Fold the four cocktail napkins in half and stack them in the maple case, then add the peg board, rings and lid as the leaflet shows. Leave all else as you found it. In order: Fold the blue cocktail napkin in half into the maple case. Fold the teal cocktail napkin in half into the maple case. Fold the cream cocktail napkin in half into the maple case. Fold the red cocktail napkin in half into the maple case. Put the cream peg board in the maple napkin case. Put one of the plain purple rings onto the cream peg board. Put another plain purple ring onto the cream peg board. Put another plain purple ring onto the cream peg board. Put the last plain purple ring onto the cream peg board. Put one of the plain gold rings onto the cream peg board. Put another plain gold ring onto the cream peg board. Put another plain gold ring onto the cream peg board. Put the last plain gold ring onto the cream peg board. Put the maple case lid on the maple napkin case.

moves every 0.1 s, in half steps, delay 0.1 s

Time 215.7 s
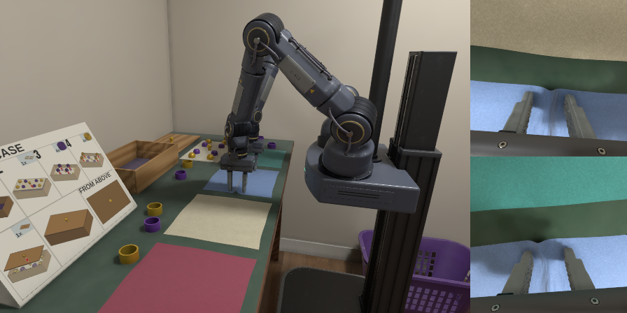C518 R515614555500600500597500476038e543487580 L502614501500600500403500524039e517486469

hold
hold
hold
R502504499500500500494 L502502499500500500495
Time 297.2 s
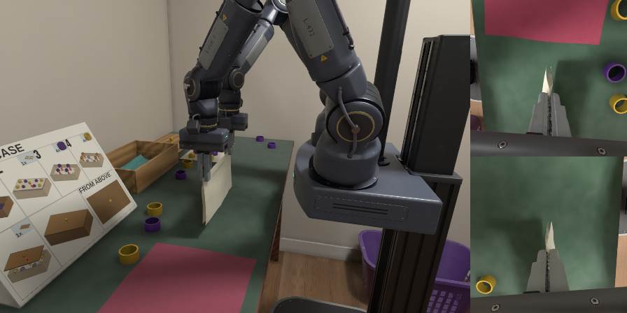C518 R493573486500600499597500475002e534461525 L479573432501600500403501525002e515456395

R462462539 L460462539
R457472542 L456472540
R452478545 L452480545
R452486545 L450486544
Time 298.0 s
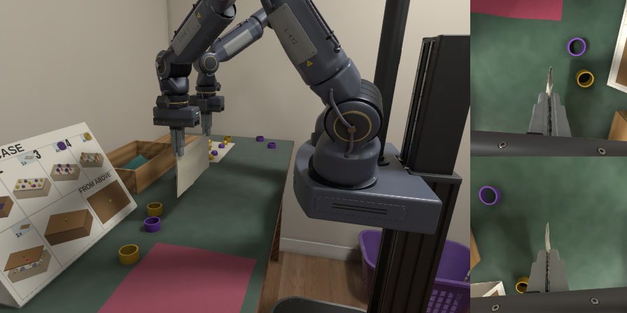C518 R474564504500600499597500475002e534463534 L460563450501600500403501525002e507461404

R461492537 L461492537
R472494527 L472492527
R483494518 L483496518
R493496509 L492496508
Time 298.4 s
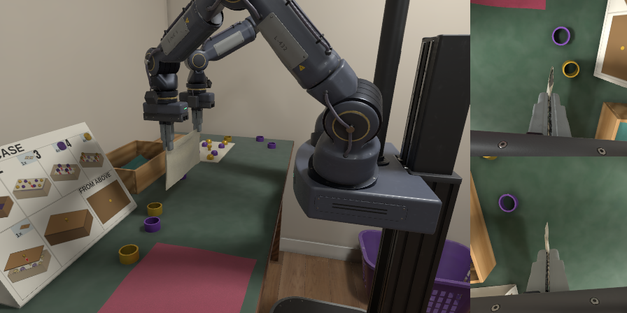C518 R466562511500600499597500475002e532467536 L452562457501600500403501525002e502465409

hold
hold
hold
hold
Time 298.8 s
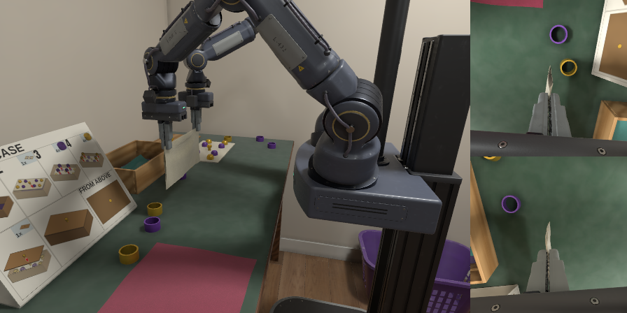C518 R465562512500600499597500475002e531467536 L451562458501600500403501525002e501466410

B503498500
B510492500
B521484500
B531477500
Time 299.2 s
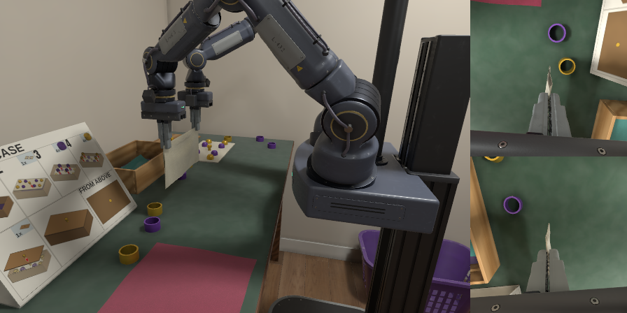C518 R464562513500600500597500475002e530467538 L450562459500600500403500525002e500466412

R498502506 B540470500
B546465499
B551462499
B553461499
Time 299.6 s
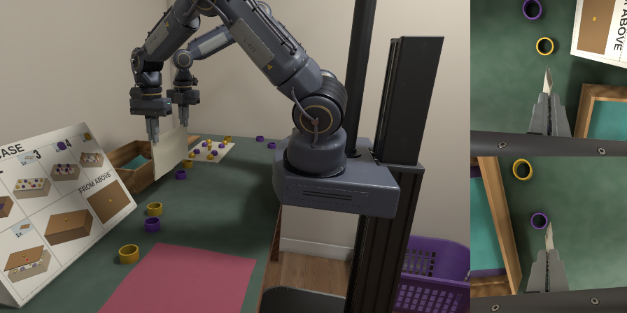C518 R450562531500600499597500475002e518468553 L436562477501600500403501525002e488466427

B553460500
B553460500
B548464500
B541470499
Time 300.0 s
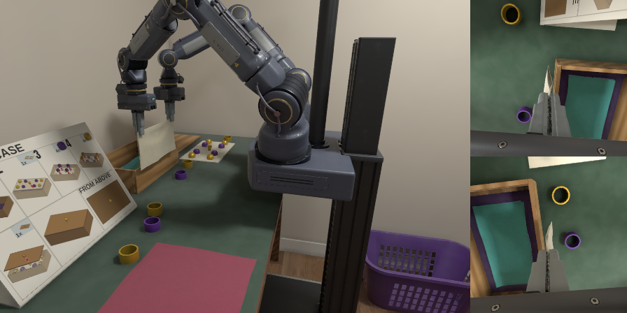C518 R433562552500600499597500475002e501467574 L419562498501600500403501525002e471466448

B532476500
B523483500
B512491500
hold
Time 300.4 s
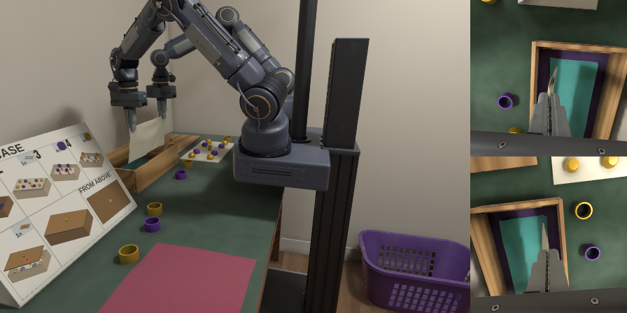C518 R424562564500600499597500475002e491467587 L410562510501600500403501525002e460465461

hold
hold
hold
hold
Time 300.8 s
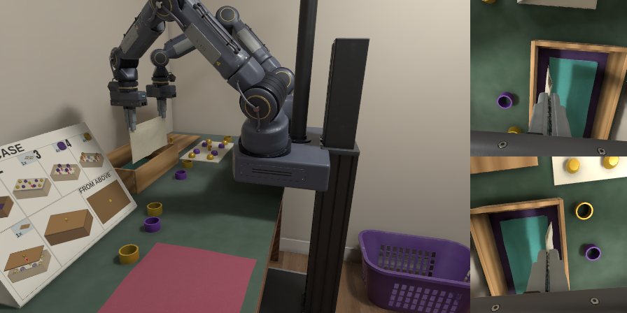C518 R424562564500600499597500475002e490467588 L410562510501600500403501525002e459465462

hold
hold
hold
hold
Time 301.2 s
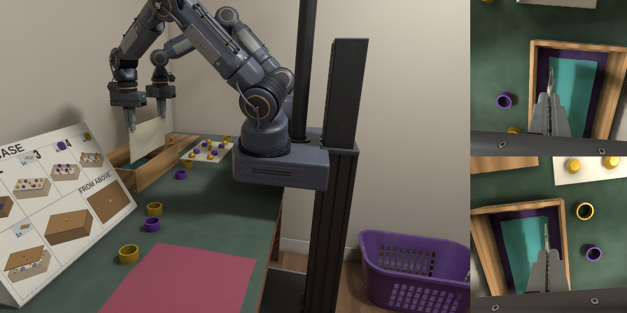C518 R424562564500600499597500475002e490467588 L409562510501600500403501525002e459466462

hold
hold
hold
hold
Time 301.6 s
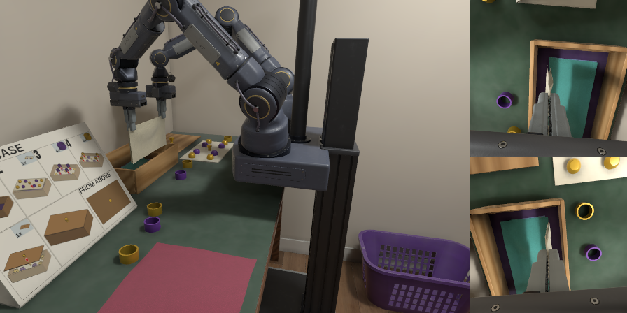C518 R424562564500600499597500475002e490467588 L409562510501600500403501525002e459466462

hold
hold
hold
hold
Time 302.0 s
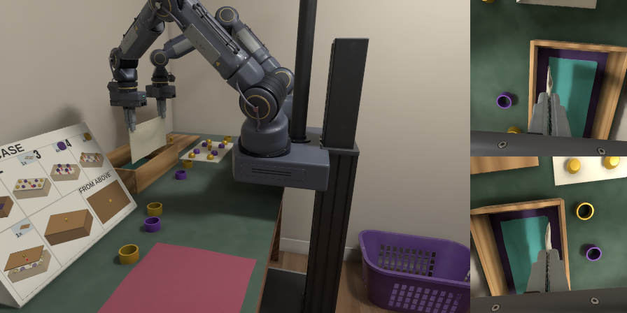C518 R424562564500600499597500475002e490467588 L409562510501600500403501525002e459466462

hold
hold
hold
hold
hold
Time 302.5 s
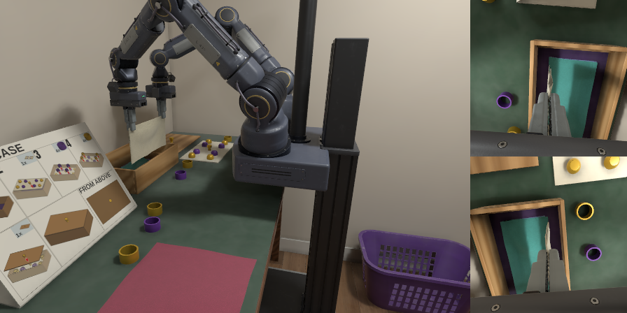C518 R424562564500600499597500475002e490467588 L409562510501600500403501525002e459466462

hold
hold
R502504499 L502504499
R503512497 L505512497
R504522495 L508522494
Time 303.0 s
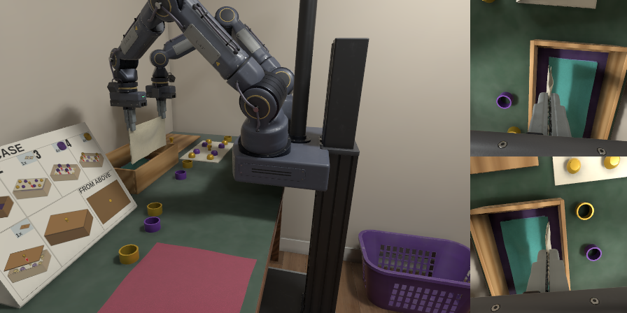C518 R424563564500600499597500475002e489467588 L410563510501600500403501525002e459466462

R504528495 L510528494
R506530493 L510532494
R506530493 L510532494501500502500
R508530494 L512532493
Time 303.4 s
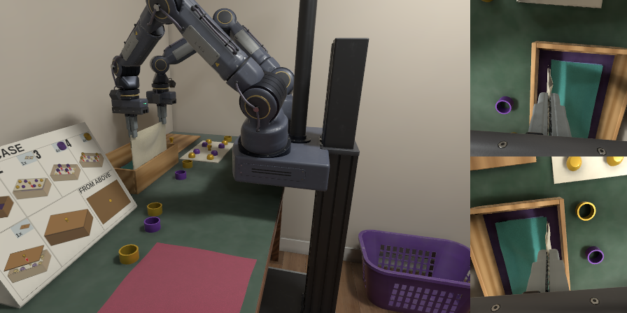C518 R424569563500600499597500474002e487469588 L411569509501600500403501525002e458467463

R510530494 L512530495
R511532497502500501500 L512532495
R511532497 L511530497
R511532497 L511532497
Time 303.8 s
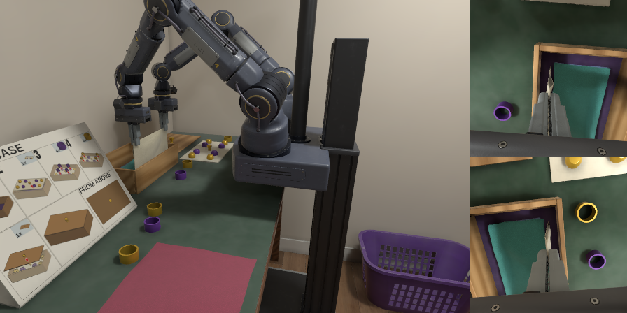C518 R426575562500600500597500475002e485471587 L413575508500600500403500525002e457468463

R507530498 L506532500
R498528501 L498528501
R489524503 L489522503
R479520507 L480518505
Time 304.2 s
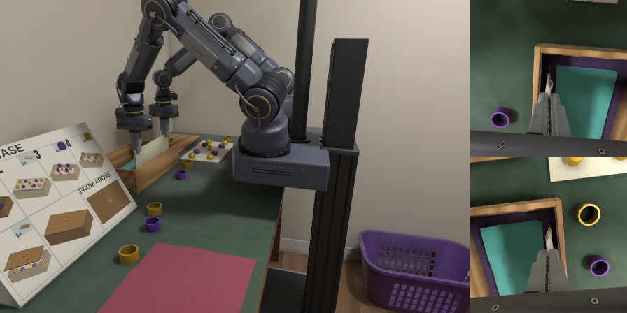C518 R426582562500600500597500475002e483474587 L413582508500600500403500525002e454471464

R475514508 L476514506
R473514507 L473514507
R473514507 L473514507
R473516507 L473516507
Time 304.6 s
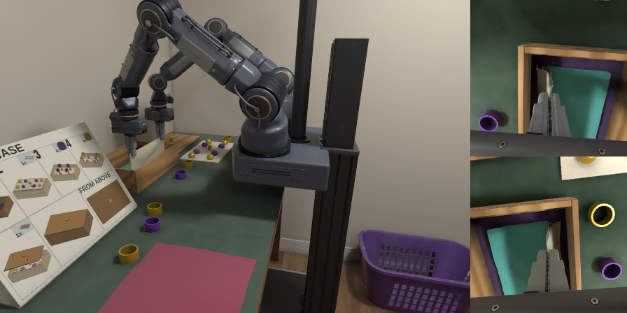C518 R421585563500600500597500475002e479478587 L408585509500600500403500525002e451475466

R473516507 L473516507
R473516507 L473518507
R473518507 L473518507
R473518507 L473518507
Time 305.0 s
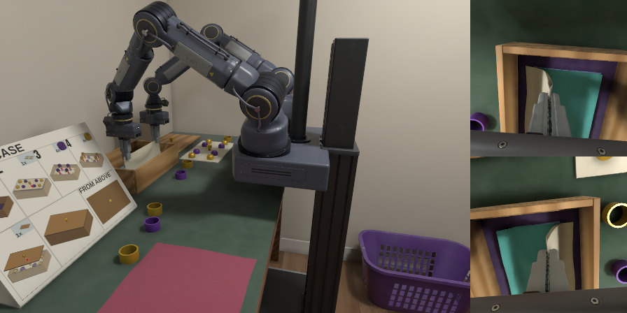C518 R415589565500600500597500475002e475483586 L402589511500600500403500525002e447481468

R476518506 L475518508
R475518508 L477520508
R478520506 L477520508
R478522506 L478520506
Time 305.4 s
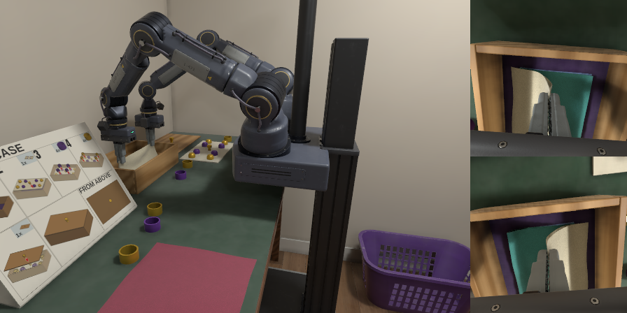C518 R409593566500600500597500475002e472489586 L396593512500600500403500525002e444486470

R478522506 L478520506
R478522506 L478522506
R479522507 L478522506
R479522507 L478524504
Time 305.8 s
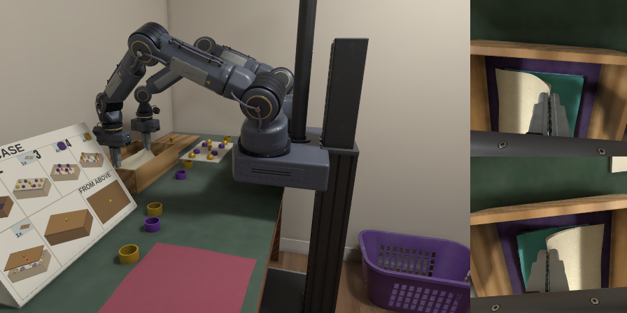C518 R404598568500600500597500475002e469496585 L391598514500600500403500525002e441493473

R480522505 L480524505
R481520503 L482524505
R482518505 L482524505
R482516505 L482522505
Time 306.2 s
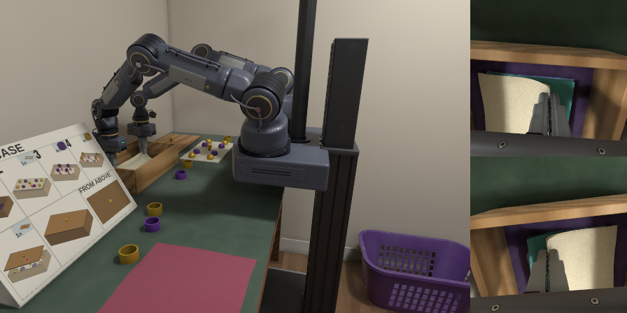C518 R399603569500600500597500475002e466503583 L387603515500600500403500525002e439500475

R486514504 L484518504
R489508501 L489514503
R493504502 L494508500
hold
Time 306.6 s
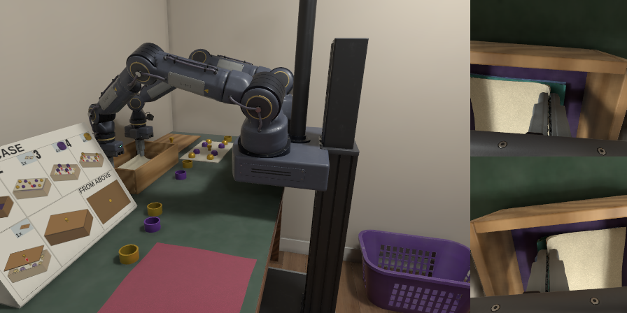C518 R396605570500600500597500475002e464508582 L383607516500600500403500525002e438506477

L500498500
L502498501
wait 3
R498498499500500500510 L500498500500502500510
R496498501498500499520 L496498501498502499520
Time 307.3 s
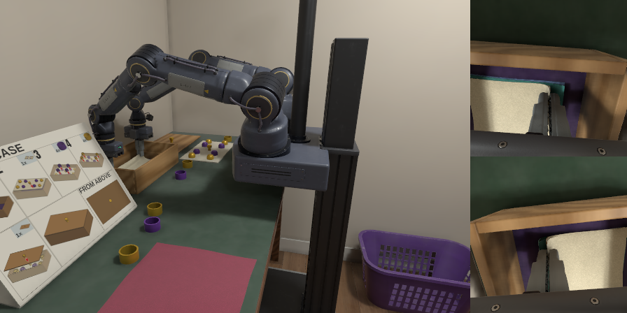C518 R396606570500600500597500475002e464508582 L383607516500600500403500525002e438506477

R494498500 L493498502
R493498502 L493498502
R493496502 L493496502
R496494501 L496494501
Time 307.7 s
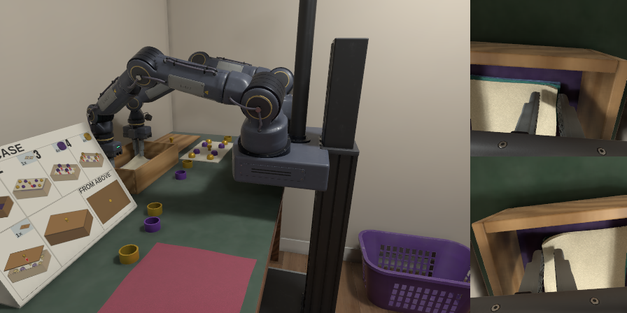C518 R394606570500600499597500475021e463510581 L382607516500600500403500526022e437508478

R498488501 L498488501
R498480499 L498480501
R500464500 L498464499
R502450499 L501448498500500500503
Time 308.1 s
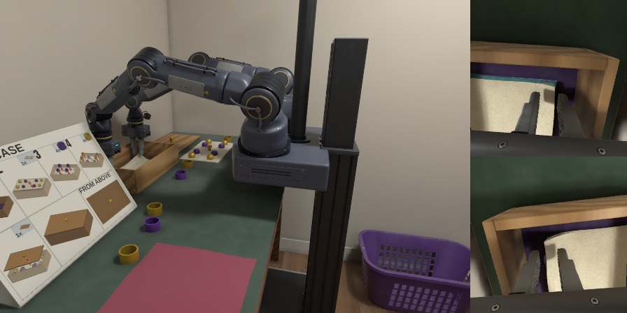C518 R393604570500600499597500475022e463510581 L380605517500600500403500526022e437508478

R506436500500500500503 L507434498
R509432498 L511430499
R513446497 L513446497
R518462497500500500507 L516460496500500500504
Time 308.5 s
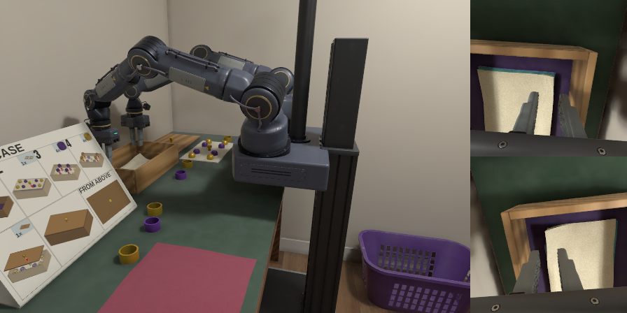C518 R394592570500600499597500475022e466502582 L381594516500600500403500526025e439500477

R524466494 L524462494
R531458492500500500503 L531450492500500500503
R541458488 L540452490
R549462487 L547458488
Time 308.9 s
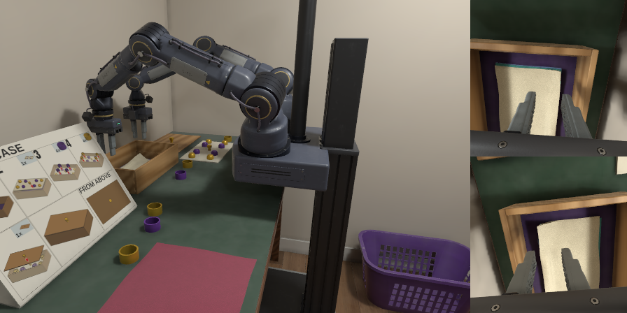C518 R398584569500600499597500475032e469494583 L385585515500600499403500526032e442491474

R556472486 L554470486
R560476486500500500504 L556476485500500500504
R558482487 L554480486
R549484487 L545484488
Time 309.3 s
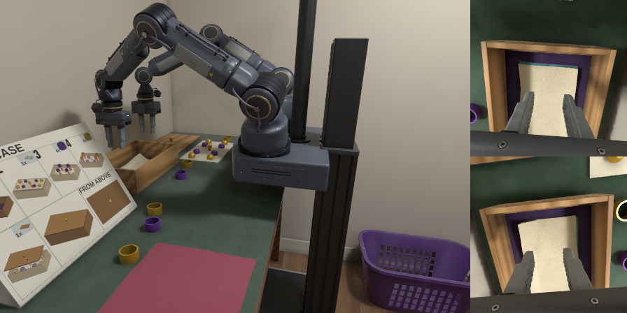C518 R409578566500600500597500475036e476483586 L395578513500600500403500526036e448480469

R538488490501500498500 L536488489
R524492494 L523492492
R513496497 L511496497
L504498499
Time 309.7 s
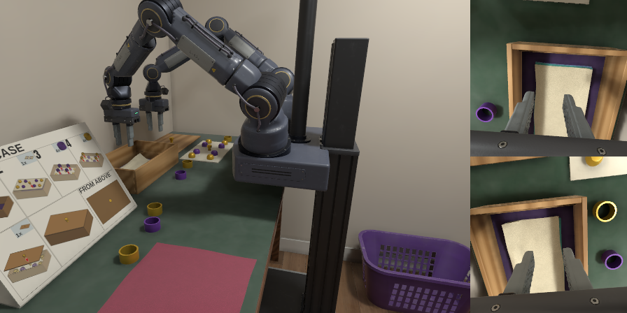C518 R416576564500600500597500475036e480477586 L402576511500600500403500526036e452474466

hold
hold
R517500492 L517500492
R532502482 L534502482
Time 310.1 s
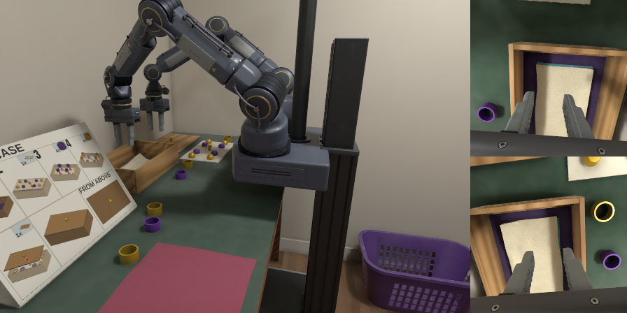C518 R417576564500600500597500475036e480476586 L403576510500600500403500526036e452474466

R554504469 L554504469502498501500
R570506459 L569504461
R577508453e522472494 L577506453
R576508451 L576508451
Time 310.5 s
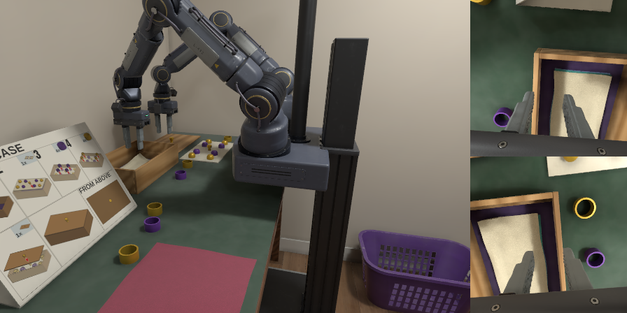C518 R428577558500600500597500475036e484472585 L414577504500600500403500525036e456469462

R567508446 L565508445
R558508439 L558508439
R548508430 L548508430
R542510423 L544510423
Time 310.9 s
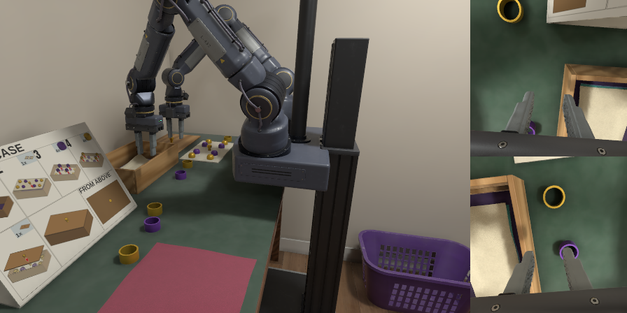C518 R441579546500600500597500475036e487467581 L427579492500600500403500525036e463462455

R537510419 L538510421
R537510419 L537510421
R533508426 L532510428
R530508438 L530508438
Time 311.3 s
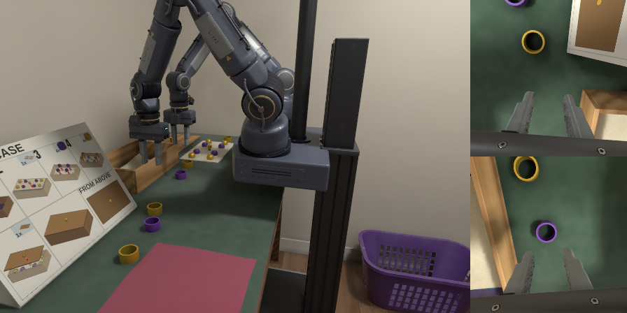C518 R449581529500600500597500475036e485466571 L435581476500600501403500525036e469459446

R523506456 L523506456
R517504469 L517502469
R508500486 L508500486
hold
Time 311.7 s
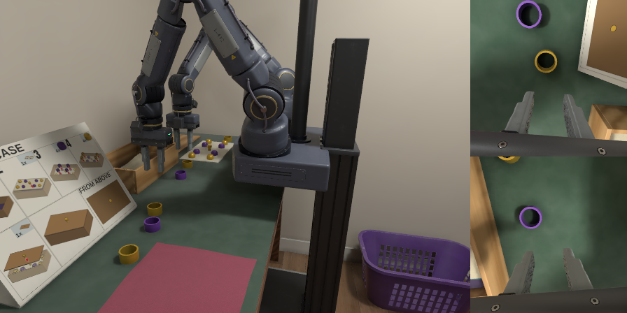C518 R453583521500600500597500475036e484466563 L439583467500600501403500525036e472458441

R502498501
hold
hold
B498504500
B494511500
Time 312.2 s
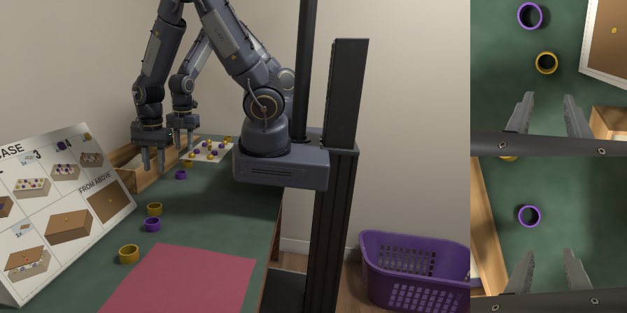C518 R453582520500600500597500475036e484466563 L439583467500600500403500525036e473458441

B489520500
R503498497 B484528500
B480536500
B477543500
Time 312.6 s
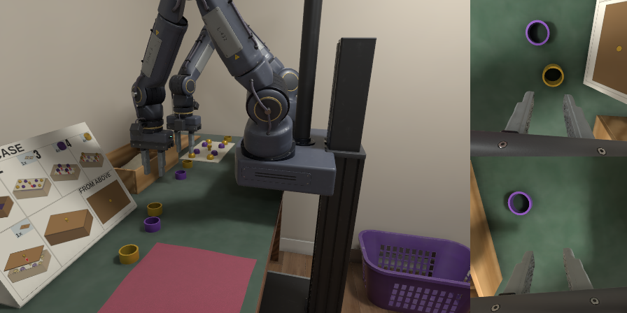C518 R455582511500600500597499475036e486466555 L441583458500600500403500525036e475458433

B474550500
B471554500
B468558500
B466561500
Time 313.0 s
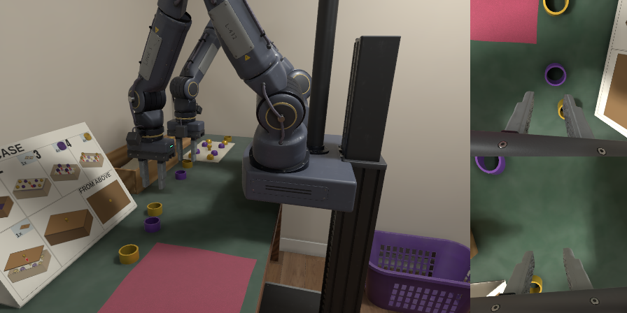C518 R461582488501600500597499475036e491466534 L447583434500600500403500525036e480458412

B466563500
B465565500
B464565500
B466562500
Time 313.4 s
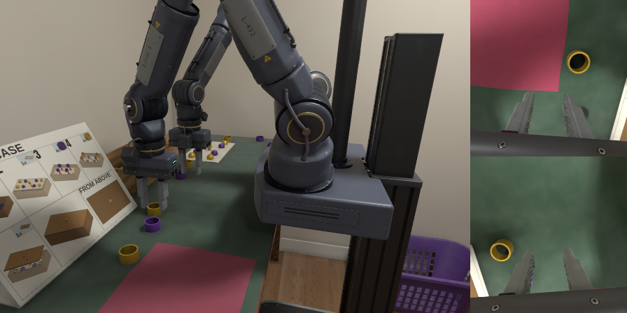C518 R468582459500600500597500475036e499466505 L454583405500600500403500525036e487458383

B466561500
B469558500
B471552500
B474547500
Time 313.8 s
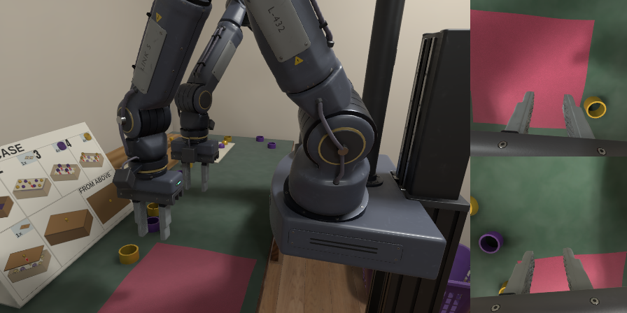C518 R475582431500600500597500475036e506466477 L461583378500600500403500525036e494458355

B478541500
L503498505500500500500 B481535500
B485527500
L501498502 B489519500
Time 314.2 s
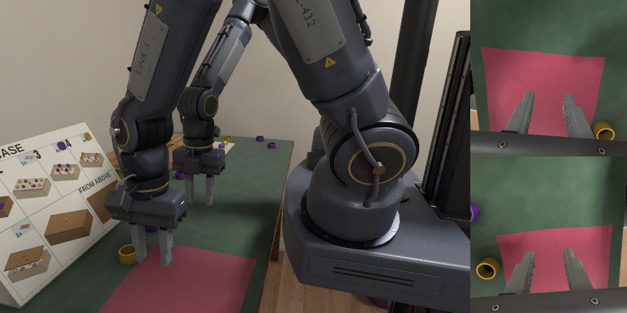C518 R479582414500600500597500475036e510466458 L466583360500600501403500525036e499458336

B495510500
hold
hold
hold
